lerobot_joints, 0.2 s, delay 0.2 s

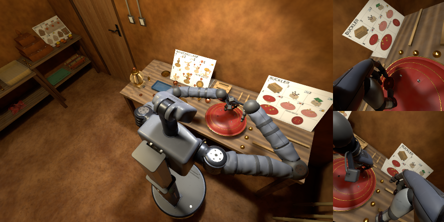R joints 85 64 -64 129 69 -91 60, 470 -241 312, 0 0 -100, 100 -1 0, 61, tips 15 -5 124, 15 98 126, 6 44 75, -10 40 66, -21 39 59. L joints 74 5 -78 78 52 -66 35, 579 -128 154, -1 1 -100, -78 63 1, 18, tips 17 -23 107, 17 -69 108, 6 -44 65, -10 -42 58, -22 -41 52. Torso joints 671. Base. Camera -213 -275 1165, 41 44 -80, 60 -79 -12
{"right_j1.pos": 85.1, "right_j2.pos": 64.4, "right_j3.pos": -63.8, "right_j4.pos": 128.8, "right_j5.pos": 69.2, "right_j6.pos": -91.2, "right_j7.pos": 60.4, "right_grip.pos": 63, "right_thumb_x.pos": 15.1, "right_thumb_y.pos": -4.7, "right_thumb_z.pos": 124.4, "right_index_x.pos": 14.9, "right_index_y.pos": 98.3, "right_index_z.pos": 125.7, "right_middle_x.pos": 6.5, "right_middle_y.pos": 43.6, "right_middle_z.pos": 74.5, "right_ring_x.pos": -10.0, "right_ring_y.pos": 39.9, "right_ring_z.pos": 66.0, "right_little_x.pos": -21.2, "right_little_y.pos": 39.4, "right_little_z.pos": 59.2, "left_j1.pos": 73.7, "left_j2.pos": 4.9, "left_j3.pos": -78.4, "left_j4.pos": 78.3, "left_j5.pos": 51.7, "left_j6.pos": -65.6, "left_j7.pos": 35.1, "left_grip.pos": 19, "left_thumb_x.pos": 16.9, "left_thumb_y.pos": -23.5, "left_thumb_z.pos": 106.8, "left_index_x.pos": 17.4, "left_index_y.pos": -68.7, "left_index_z.pos": 107.7, "left_middle_x.pos": 6.2, "left_middle_y.pos": -44.1, "left_middle_z.pos": 64.9, "left_ring_x.pos": -9.7, "left_ring_y.pos": -41.6, "left_ring_z.pos": 57.9, "left_little_x.pos": -21.9, "left_little_y.pos": -41.4, "left_little_z.pos": 52.1, "t1.pos": 671.1, "forward.pos": 0.0, "left.pos": 0.0, "turn_left.pos": 0.0}

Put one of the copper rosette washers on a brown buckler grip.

{"right_j1.pos": 85.2, "right_j2.pos": 64.3, "right_j3.pos": -63.7, "right_j4.pos": 128.7, "right_j5.pos": 69.4, "right_j6.pos": -91.3, "right_j7.pos": 60.4, "right_grip.pos": 63, "right_thumb_x.pos": 14.7, "right_thumb_y.pos": -4.9, "right_thumb_z.pos": 124.7, "right_index_x.pos": 14.8, "right_index_y.pos": 98.3, "right_index_z.pos": 125.9, "right_middle_x.pos": 6.5, "right_middle_y.pos": 43.6, "right_middle_z.pos": 74.6, "right_ring_x.pos": -9.7, "right_ring_y.pos": 40.0, "right_ring_z.pos": 66.5, "right_little_x.pos": -20.6, "right_little_y.pos": 39.5, "right_little_z.pos": 58.3, "left_j1.pos": 73.9, "left_j2.pos": -2.4, "left_j3.pos": -81.7, "left_j4.pos": 65.5, "left_j5.pos": 54.3, "left_j6.pos": -58.2, "left_j7.pos": 29.7, "left_grip.pos": 4, "left_thumb_x.pos": 16.7, "left_thumb_y.pos": -26.9, "left_thumb_z.pos": 105.3, "left_index_x.pos": 17.6, "left_index_y.pos": -64.0, "left_index_z.pos": 106.2, "left_middle_x.pos": 6.2, "left_middle_y.pos": -44.1, "left_middle_z.pos": 64.8, "left_ring_x.pos": -9.8, "left_ring_y.pos": -41.7, "left_ring_z.pos": 57.8, "left_little_x.pos": -21.6, "left_little_y.pos": -41.5, "left_little_z.pos": 52.0, "t1.pos": 670.1, "forward.pos": 0.0, "left.pos": 0.0, "turn_left.pos": 0.0}
